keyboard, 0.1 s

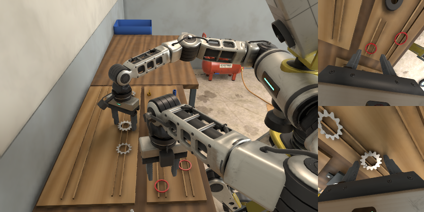R -123 525 640, 0 100 0, -89 0 46, 71. L 15 476 374, 0 100 0, 98 0 22, 55. Base. Camera 554, 1 57 82, 100 -1 0

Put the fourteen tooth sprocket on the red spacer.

R> x28
